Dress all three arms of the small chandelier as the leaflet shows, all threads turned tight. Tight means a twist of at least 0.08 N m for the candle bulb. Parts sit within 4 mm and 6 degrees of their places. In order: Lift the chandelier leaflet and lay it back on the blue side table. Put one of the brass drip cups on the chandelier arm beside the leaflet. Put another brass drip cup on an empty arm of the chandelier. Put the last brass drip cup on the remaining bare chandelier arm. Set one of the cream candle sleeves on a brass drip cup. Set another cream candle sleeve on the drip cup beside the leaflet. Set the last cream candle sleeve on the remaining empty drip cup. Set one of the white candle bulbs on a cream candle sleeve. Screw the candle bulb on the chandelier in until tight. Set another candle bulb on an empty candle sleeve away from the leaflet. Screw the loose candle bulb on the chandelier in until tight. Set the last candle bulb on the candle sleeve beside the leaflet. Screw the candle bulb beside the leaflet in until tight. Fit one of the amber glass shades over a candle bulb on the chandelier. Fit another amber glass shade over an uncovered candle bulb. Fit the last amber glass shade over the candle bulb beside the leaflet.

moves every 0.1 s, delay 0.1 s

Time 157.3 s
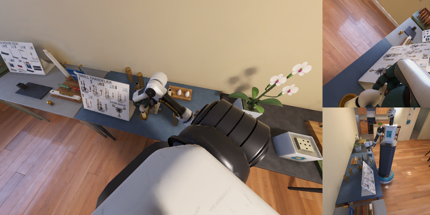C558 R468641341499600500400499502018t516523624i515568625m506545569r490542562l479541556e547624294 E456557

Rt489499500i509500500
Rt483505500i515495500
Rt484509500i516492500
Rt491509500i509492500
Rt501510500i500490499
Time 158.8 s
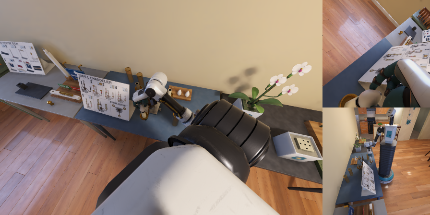C558 R468641341499600500400499502013t509526624i519565625m506545569r490542562l479541556e547624294 E456557

Rt509513496
Rt504498499i498503500
Rt502495500i499506500
Rt500496500i500506500
Rt493498500i507503500
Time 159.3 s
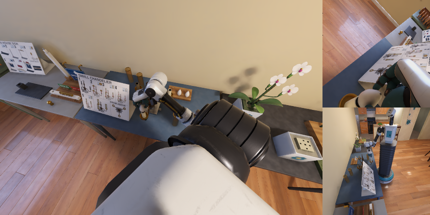C558 R468641341499600500400499502020t516522624i515569625m506545569r490542562l479541556e547624294 E456557

Rt485503500i514497500
Rt482507500i517492500
Rt487509500i511491500
Rt497510500i503491499
R499499499t506512500i495489498
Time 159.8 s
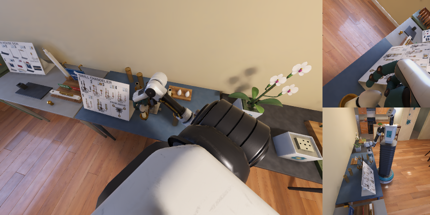C558 R468641341499600500400499502012t497527624i533564626m506545569r490542562l479541556e547624294 E456557

Rt510513499i492488497
Rt511507500i494492498
Rt511506499i494492497
Rt512506499i494493497
Rt512507498i493493496
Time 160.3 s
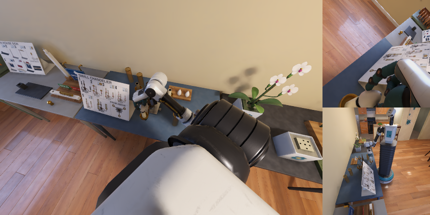C558 R468641341499600500400499502006t501531624i529559626m506545569r490542562l479541556e547624294 E456557

Rt513508497i493493496
Rt513509497i492492496
Rt513511497i493491497
Rt511512497i494490497
Rt509513496
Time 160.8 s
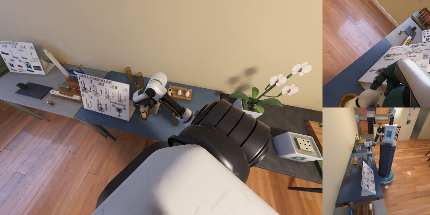C558 R468641341499600500400499502014t512526624i518565625m506545569r490542562l479541556e547624294 E456557

Rt504499499i498502500
Rt502496499i499505500
Rt501495500i499506500
R499499499t496497500i504504500
Rt488501500i511499500
